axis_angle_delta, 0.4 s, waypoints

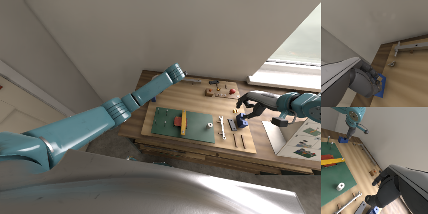R 411 -290 199, 0 0 -100, 94 35 0, 19, tips 15 23 124, 15 71 126, 7 43 74. L 555 93 94, 0 0 -100, -56 -83 -1, 9, tips 15 -34 124, 24 -58 126, 6 -57 125. Base. Camera 130 12 588, 53 9 -84, 17 -99 0

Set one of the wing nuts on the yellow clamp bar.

right position: 0.0 0.0 0.0; gripper: 1.9; thumb: 0.0 0.0 0.0; index: 0.0 0.1 0.0; middle: 0.0 0.0 0.0
left position: -7.4 -12.6 0.1; rotation: 0.02 0.11 -0.99 4.6; gripper: 0.0; thumb: 0.2 -1.2 -0.4; index: -0.2 0.8 -0.3; middle: 0.0 0.5 -0.2
